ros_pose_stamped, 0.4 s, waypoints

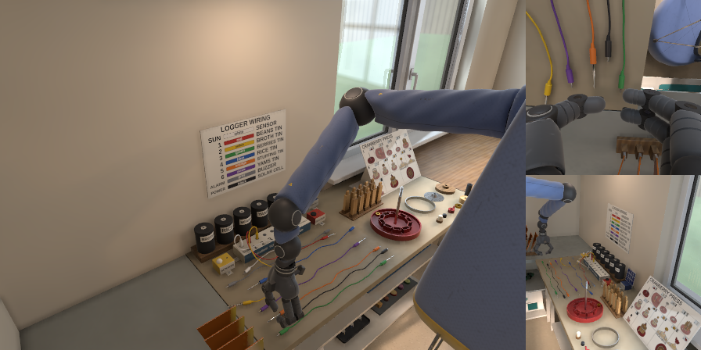R 503 256 77, 2 10 -99, -100 -8 -3, 22, tips 0 -23 158, 15 22 160, -15 21 160. Base. Camera -91 650 937, 76 -45 -46, -52 -85 -3
pose: {position: {x: 0.5035, y: 0.2564, z: 0.0765}, orientation: {x: -0.733, y: 0.679, z: 0.025, w: 0.044}}
gripper: {position: 0.0218}
thumb: {thumb_x: 0.0000, thumb_y: -0.0227, thumb_z: 0.1583}
index: {index_x: 0.0152, index_y: 0.0217, index_z: 0.1598}
middle: {middle_x: -0.0152, middle_y: 0.0215, middle_z: 0.1599}
base: {forward: 0.0000, left: 0.0000, turn_left: 0.000}

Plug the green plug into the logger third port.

pose: {position: {x: 0.4886, y: 0.2648, z: 0.0554}, orientation: {x: -0.756, y: 0.653, z: 0.034, w: 0.025}}
gripper: {position: 0.0222}
index: {index_x: 0.0152, index_y: 0.0217, index_z: 0.1597}
middle: {middle_x: -0.0152, middle_y: 0.0214, middle_z: 0.1600}
